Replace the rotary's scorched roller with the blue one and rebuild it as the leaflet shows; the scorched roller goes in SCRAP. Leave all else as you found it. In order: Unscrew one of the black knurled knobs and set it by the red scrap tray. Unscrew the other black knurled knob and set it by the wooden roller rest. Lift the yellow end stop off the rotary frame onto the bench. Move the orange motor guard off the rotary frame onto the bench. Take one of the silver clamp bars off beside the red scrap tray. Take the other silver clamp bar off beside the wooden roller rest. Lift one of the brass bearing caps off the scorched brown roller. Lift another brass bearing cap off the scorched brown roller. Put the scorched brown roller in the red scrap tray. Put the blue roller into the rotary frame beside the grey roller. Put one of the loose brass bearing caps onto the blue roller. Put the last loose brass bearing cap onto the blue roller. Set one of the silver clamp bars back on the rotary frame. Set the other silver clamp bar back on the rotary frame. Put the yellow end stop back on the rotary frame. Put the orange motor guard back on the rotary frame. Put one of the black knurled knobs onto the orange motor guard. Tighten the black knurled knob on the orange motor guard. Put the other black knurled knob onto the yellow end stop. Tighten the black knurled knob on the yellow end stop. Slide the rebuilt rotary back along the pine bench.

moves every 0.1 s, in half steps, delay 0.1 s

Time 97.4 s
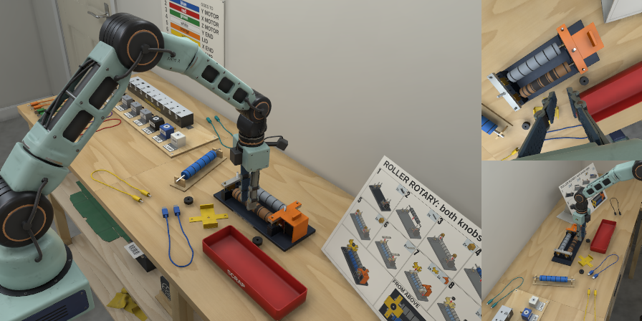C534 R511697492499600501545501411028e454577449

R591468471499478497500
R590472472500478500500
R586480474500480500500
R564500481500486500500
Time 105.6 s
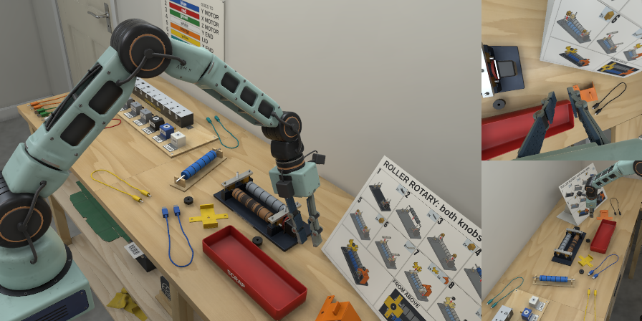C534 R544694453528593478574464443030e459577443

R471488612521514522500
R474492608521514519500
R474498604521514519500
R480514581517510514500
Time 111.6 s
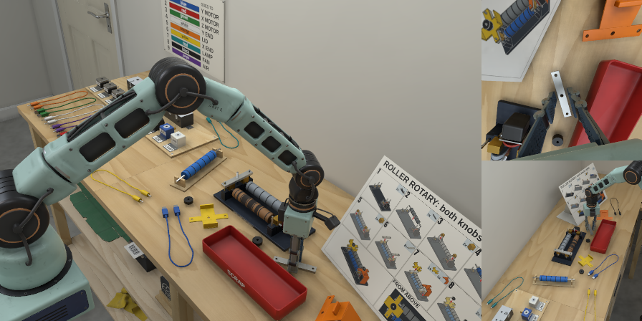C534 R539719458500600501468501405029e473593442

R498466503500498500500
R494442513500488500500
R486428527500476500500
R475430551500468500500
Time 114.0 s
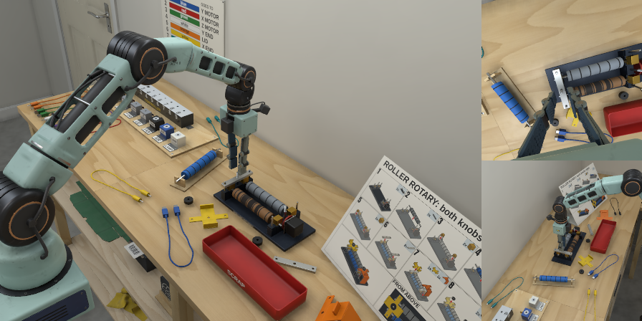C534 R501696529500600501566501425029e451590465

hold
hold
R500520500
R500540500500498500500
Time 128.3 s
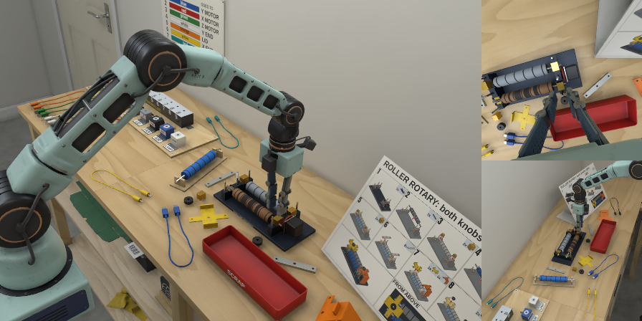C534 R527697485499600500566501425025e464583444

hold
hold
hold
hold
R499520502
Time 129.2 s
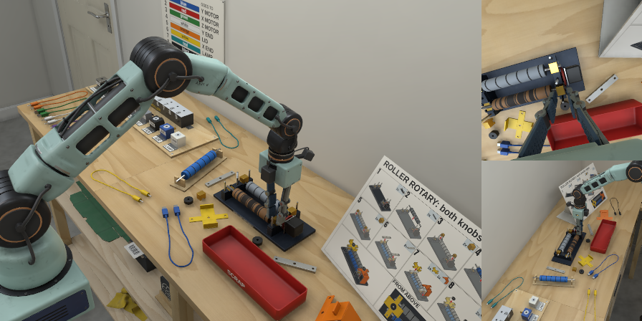C534 R527705485500600500566500425025e466586445

hold
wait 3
R499500502500500500475
hold
hold
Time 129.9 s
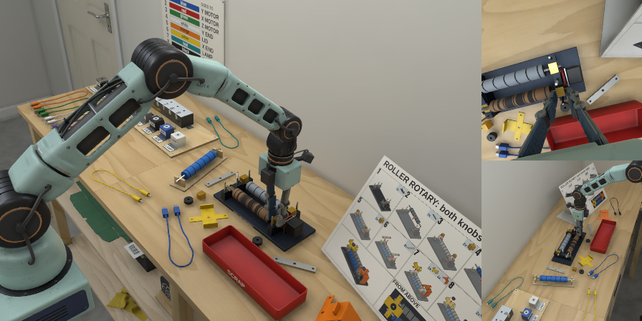C534 R527706485500600500566500425025e466587446

hold
hold
hold
hold
hold
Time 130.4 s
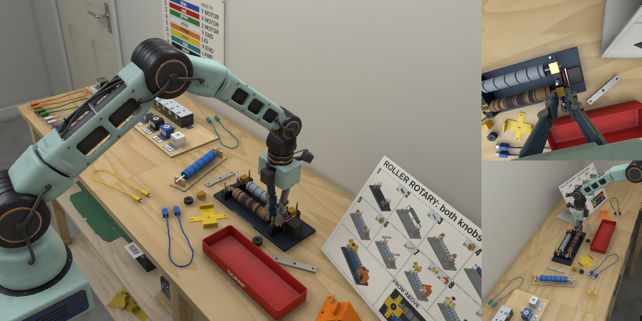C534 R527706485500600500566500425018e466587446

hold
hold
R500480500
R500460500
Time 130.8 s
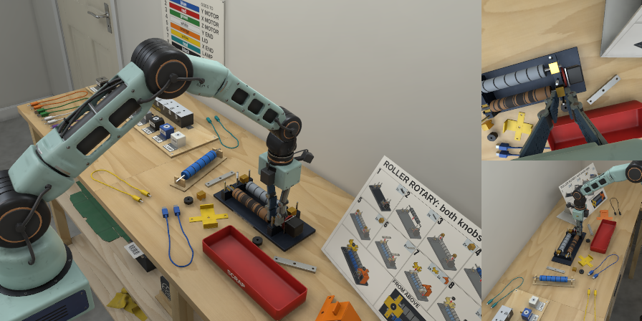C534 R527706485500600500566500425017e466587446

R500444500
R496442499
R474462502
R446492504
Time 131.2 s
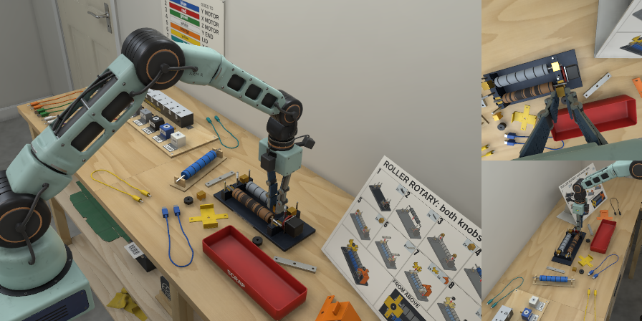C534 R526695485500600501566500425017e463582444

R433524505
R431546505
R436558504
R446556504
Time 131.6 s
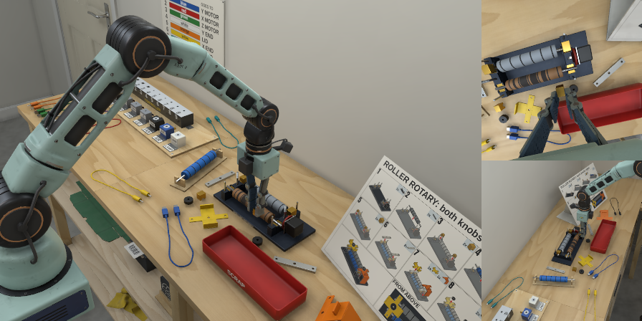C534 R512701486500600500566500425017e457577445

R463550501
R480540501
R493526500
R497514501
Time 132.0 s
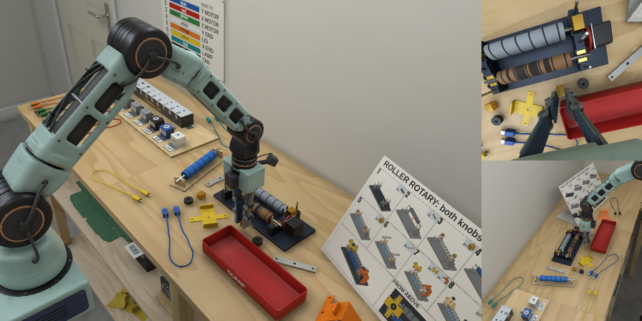C534 R505711487500600500566500425017e457578448

R500506500
hold
hold
hold
R500510500
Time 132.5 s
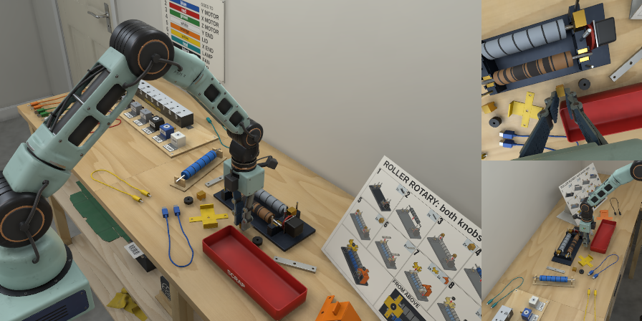C534 R505713487500600500566500425017e458579448

R500520500
R500520500
R500514500
hold
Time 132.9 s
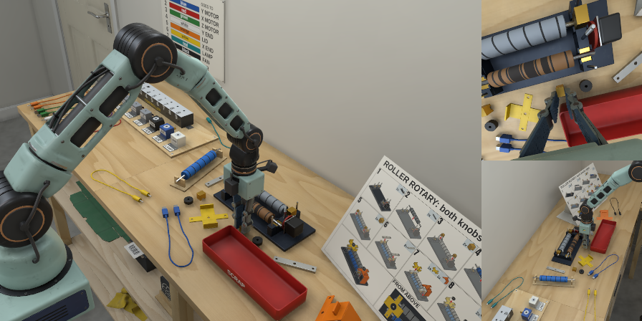C534 R505716487500600500566500425017e459581449

hold
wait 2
R500502500500500500512
hold
R500500500
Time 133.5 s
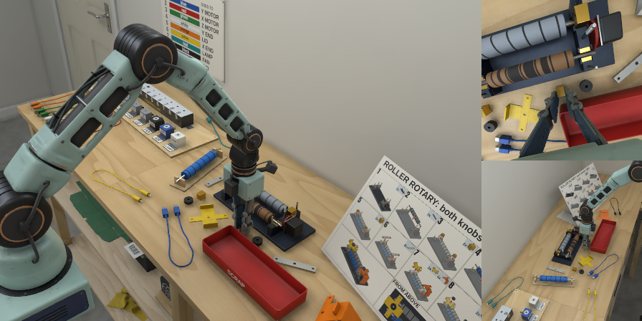C534 R505716487500600500566500425019e459582449

hold
hold
hold
R500482500
R500464500500494500515
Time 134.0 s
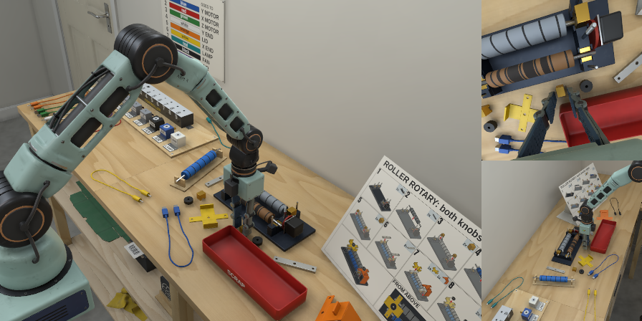C534 R505716487500600500566500425029e459582449

R503454507500464500500
R506454516500430500500
R511456530500412500500
R515458537499406502500
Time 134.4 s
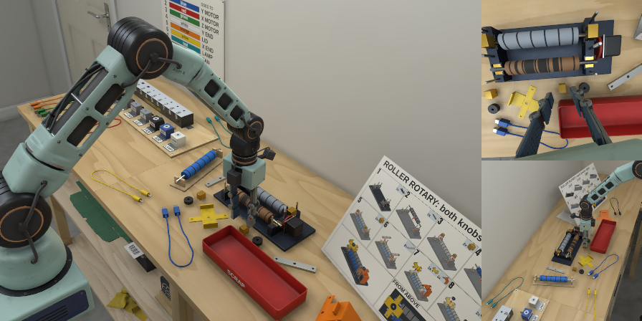C534 R505707488500600501584500445044e458577445

R518464544499404502500
R519468547500402500500
R520474548500404500500
R520482548500412500500
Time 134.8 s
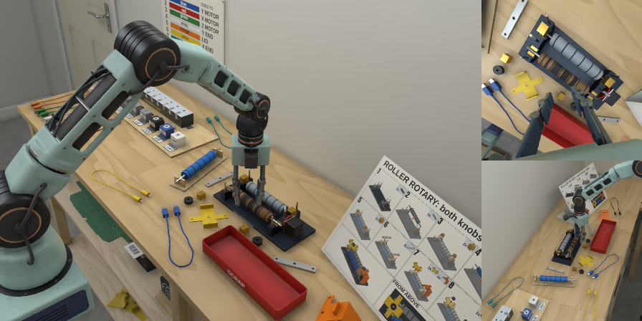C534 R509699498500600500599500515044e462580443

R514504536500430500500
R508522520500452500500
R504524508503476499500
R501520503503492499500
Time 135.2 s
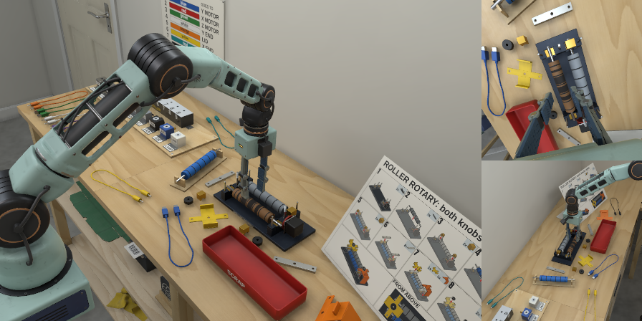C534 R512699505499600499577501563044e466586444

hold
hold
R500500500
hold
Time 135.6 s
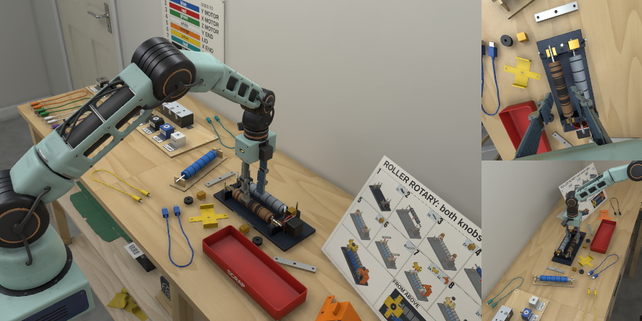C534 R512701506500600501575500566044e467587444

hold
R500518500
R500534500
R500538500
R502532501
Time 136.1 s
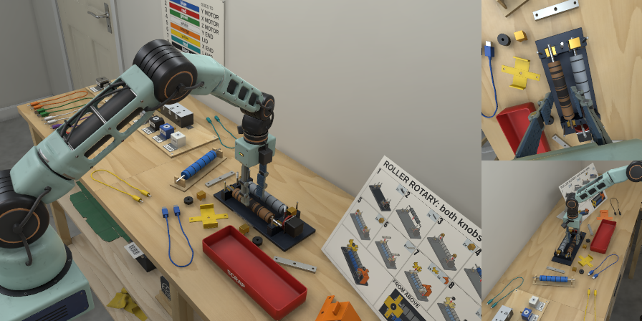C534 R512705506500600501575500566044e468589445

R500526500
R500518500
hold
R500502500
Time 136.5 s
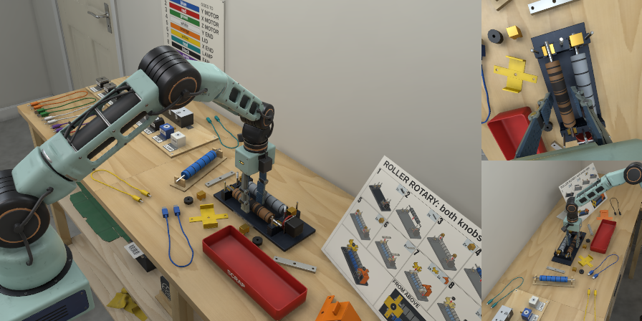C534 R512711506500600501575500566044e470592446

hold
hold
R500500500500500500460
R500500500500500500460
R500500500500500500460
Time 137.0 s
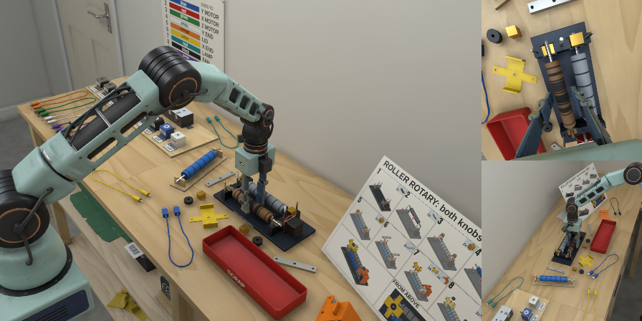C534 R512711506500600501575500566040e470592446

R500500500500500500465
hold
hold
hold
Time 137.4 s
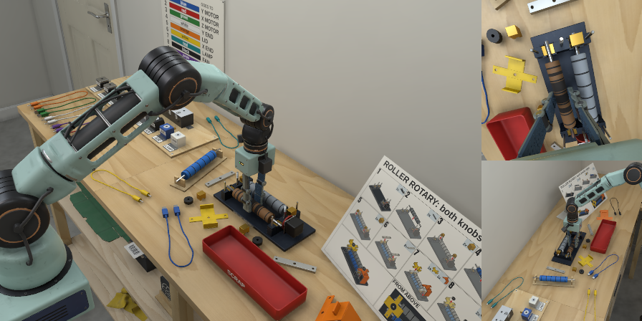C534 R512711506500600501575500566029e470592446

hold
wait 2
R500486500
R500472500
R500458500
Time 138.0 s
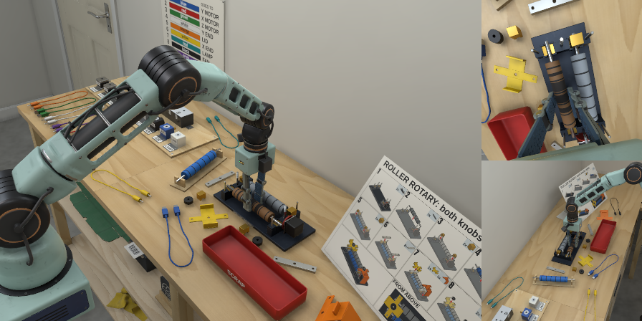C534 R512710506500600501575500566028e469592446

R501448496
R498442472
R498442443500502500500
R496462414
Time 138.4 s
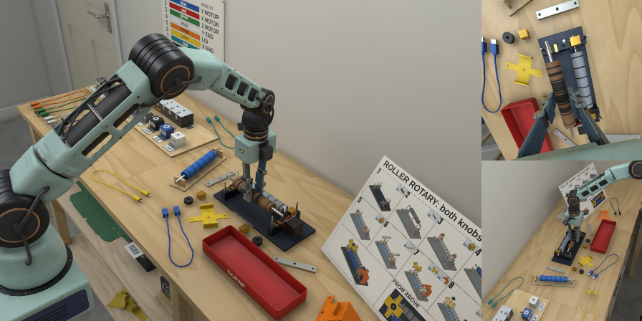C534 R512699502500600501575499566028e467585442

R496482400
R496496393
R496500393
R495502395499502502500
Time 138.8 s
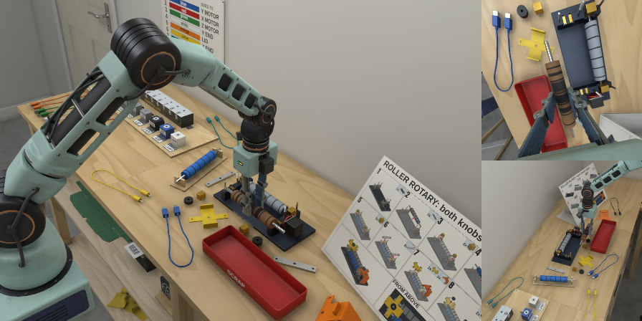C534 R512695480500600501576499566028e463574429

R496502393
R495506395
R495514402
R496526429
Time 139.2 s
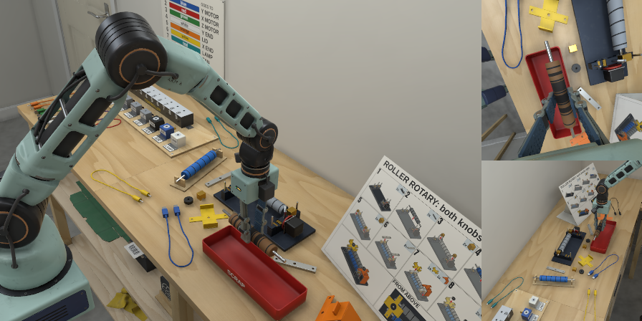C534 R511696459500600501576499565028e460568417

R499534460
R499530484
R501518496498502499500
R500506500
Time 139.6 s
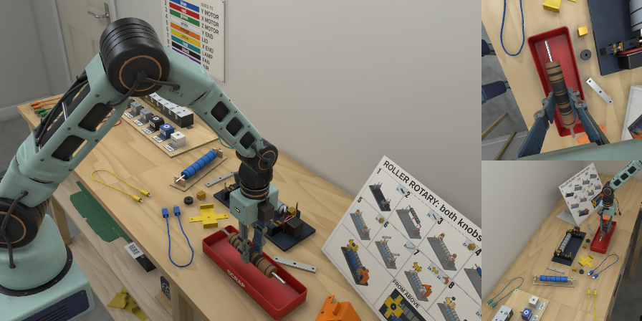C534 R511703449500600501576500565028e462569413

hold
hold
hold
R501516503500498500500
R503534507
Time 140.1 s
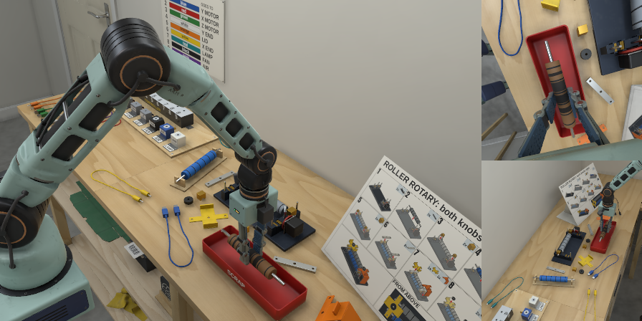C534 R511704449500600500577500564028e462569414

R503544507500498500500
R502540501
R498534499
R497526501
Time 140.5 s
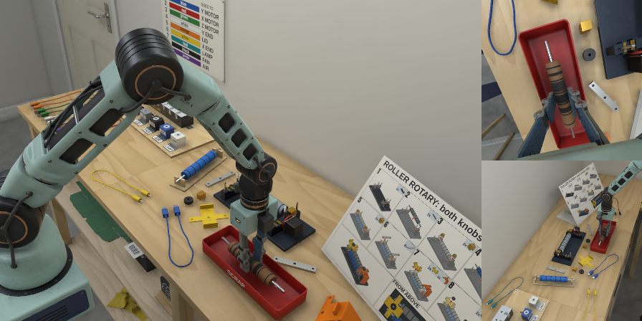C534 R511713450500600500576500565028e467574416

R500518500
R501512498
hold
hold
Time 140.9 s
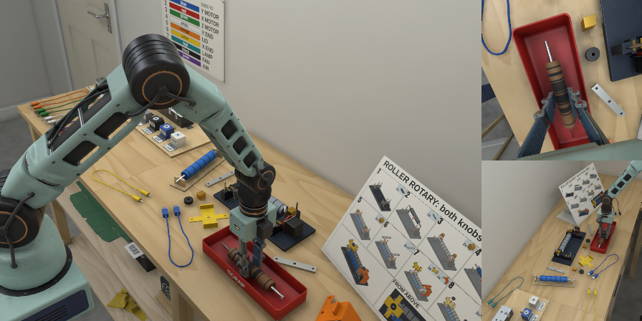C534 R511717450500600501576500565028e469577417

R501506498500500500510
R501504498500500500507
hold
hold
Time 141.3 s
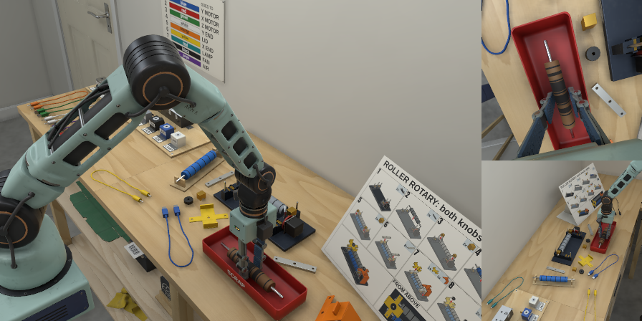C534 R511717450500600501576500565036e469577417

hold
hold
hold
R500474500
R498450506500502500508
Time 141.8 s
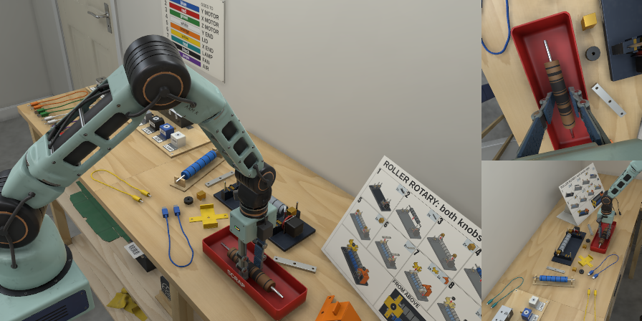C534 R511717450500600501576500565036e469577417

R488444531499512502500
R477452562501524503500
R470464586501532503500
R466478595501534503500
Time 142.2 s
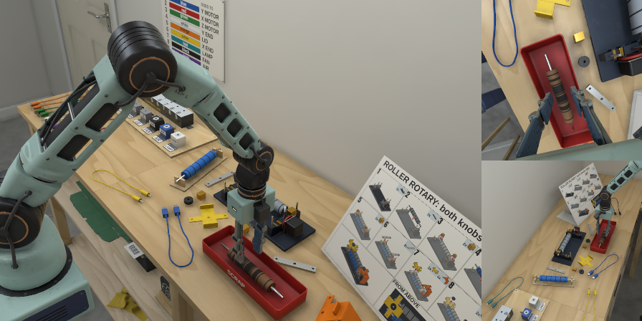C534 R508706456500600501581500558044e463571419

R465486600501534503500
R464488601503534502500
R464488601503534502500
R463488599502532501500
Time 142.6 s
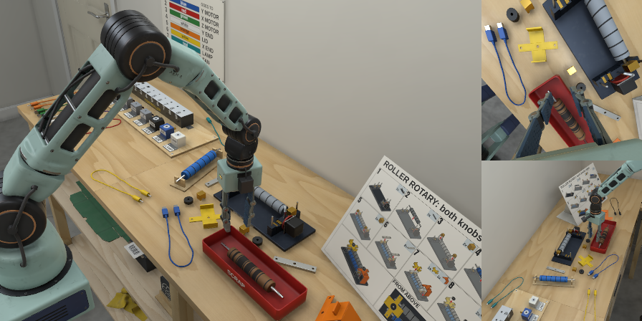C534 R500702478498600502594501535044e459571431

R464488601502534501500
R464488601503534502500
R463488599503532502500
R465488600503532499500
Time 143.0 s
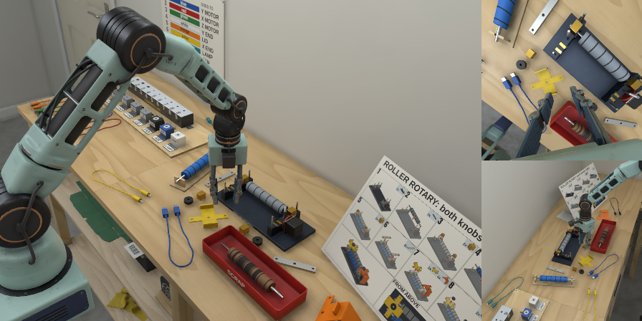C534 R492699500497600503599503510044e454573443

R464488601503534499500
R464488601504534501500
R465488600504534501500
R465488600504534501500
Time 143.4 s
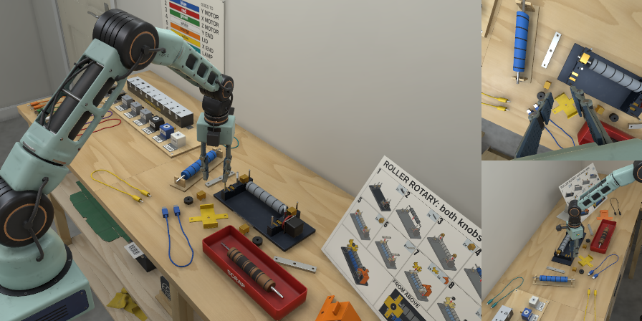C534 R484697522497600506599503484044e449578455

R463488603504534501500
R461490602503534499500
R463494599503532499500
R467500594506530499500
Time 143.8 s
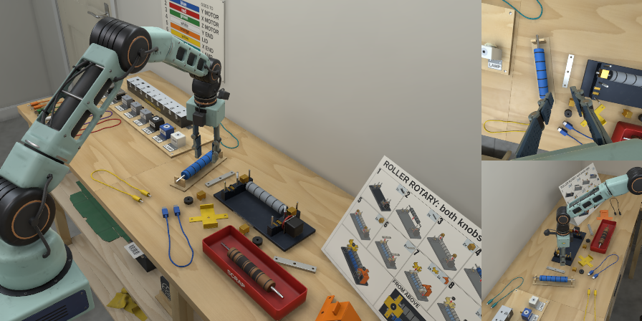C534 R477694541498600508593504463044e443585467

R478516567504524498500
R485528539503516499500
R496528517
R499520504
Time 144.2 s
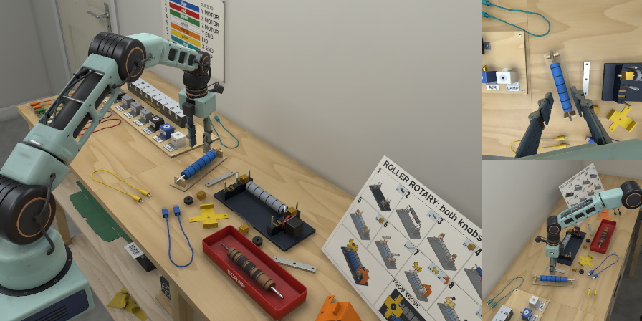C534 R470697559500600509582505443044e438595477

R500510500
hold
hold
R498516499
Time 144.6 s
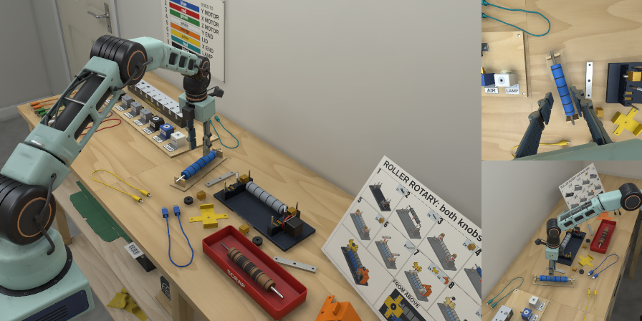C534 R470700559500599510582505443044e439597477

R497534498500498500500
R496544495500496500500
R496542495500494500500
R497542498
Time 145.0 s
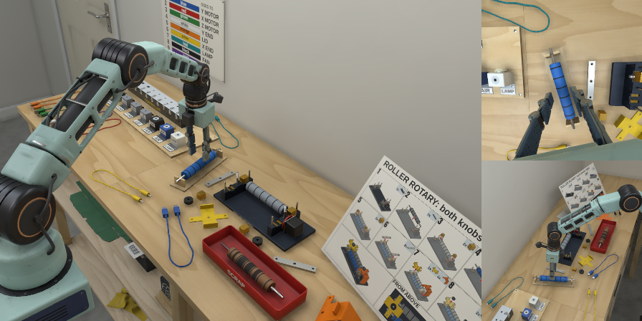C534 R470705559500599510583505444044e439599478

R499542502
R499534502
R499522502
R500510500
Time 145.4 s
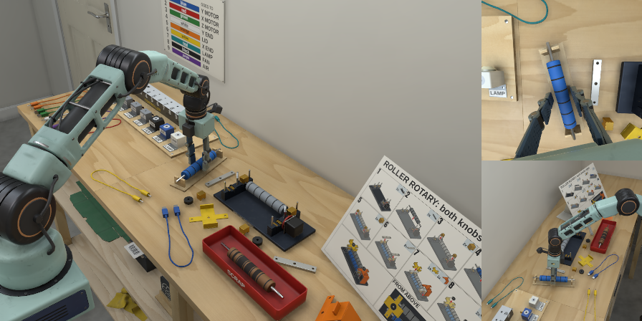C534 R469714559500600510584505446044e440603480

hold
R500500500
R500500500
R500500500500500500460
R500500500500500500460
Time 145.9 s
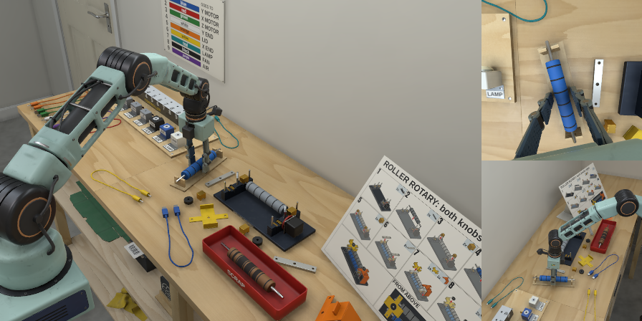C534 R469716559500599510584505446044e440604480

R500500500500500500460
R500500500500500500465
hold
hold
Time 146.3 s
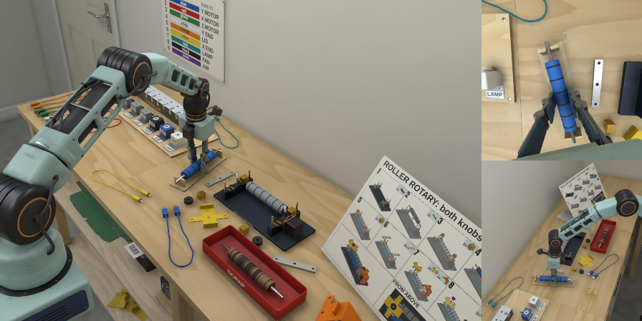C534 R469716559500599510584505446029e440604480

hold
hold
R500478500
R500454500
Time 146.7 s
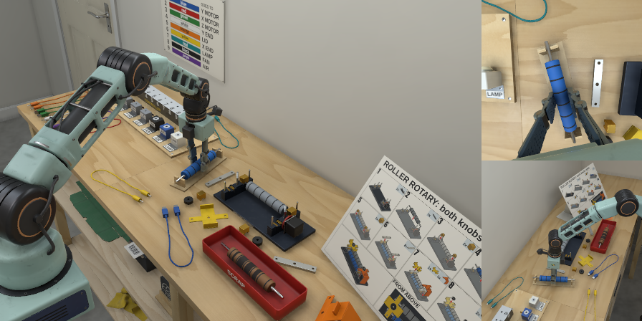C534 R469716559500599510584505446028e440604480

R502434501
R503430495500496500500
R520434475498480499500
R540444450498462499500
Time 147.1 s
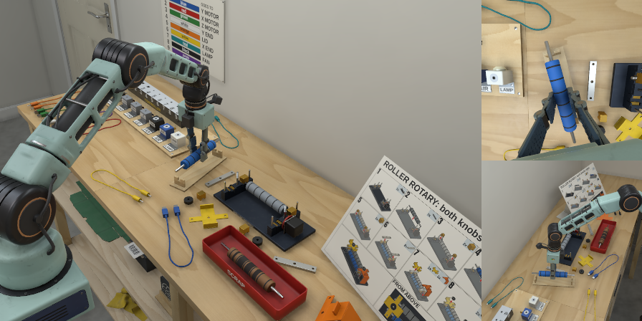C534 R469704559500599510584505447028e439597477

R558462431500452500500
R565476421500448500500
R566486415498448499500
R565488416498448499500
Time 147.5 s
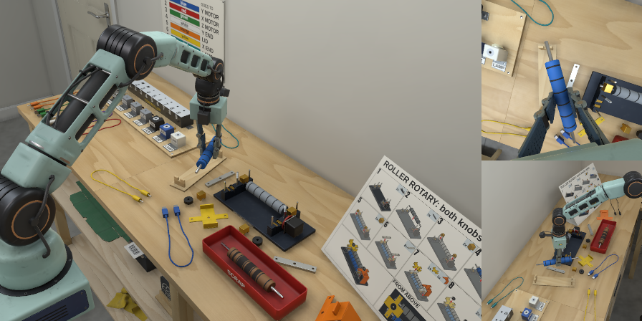C534 R481695545498599510597504478028e447588467

R566490415499448497500
R568490416499448497500
R569492414498448499500
R566496415498448499500
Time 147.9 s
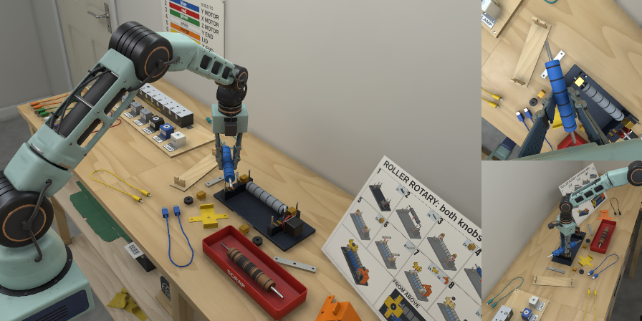C534 R495693526497600509598502517028e456583454

R564510418501448498500
R560526425501450498500
R542544446501458498500
R521550473501468498500
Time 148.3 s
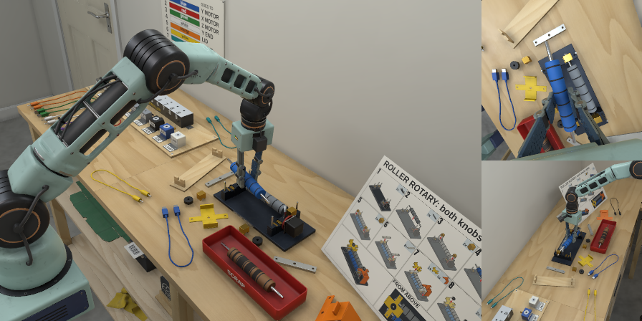C534 R510695509494600508584501554028e466584443

R507538490498482499500
R501520498
R500506500
hold
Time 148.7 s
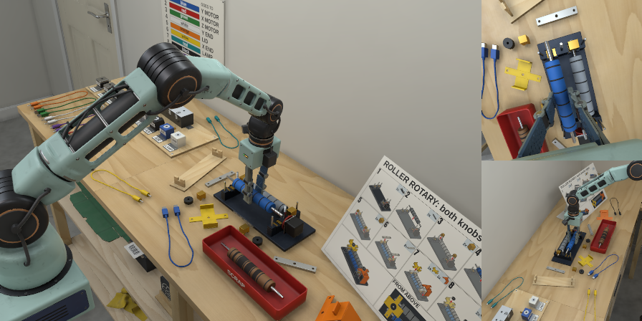C534 R513704505494600507575500566028e470589442

hold
hold
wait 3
R500512500
R500526500
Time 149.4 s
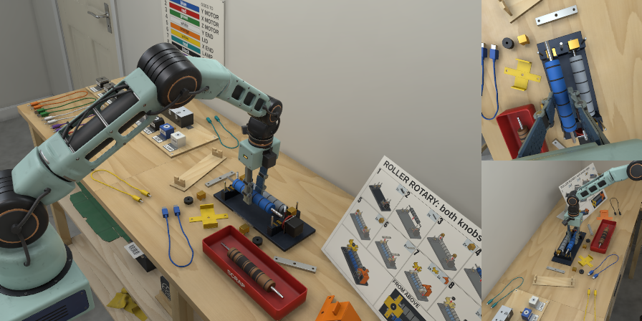C534 R513704505494600507575500566028e470589442

R500532500
R500524500501500498500
R500516500
R498512499
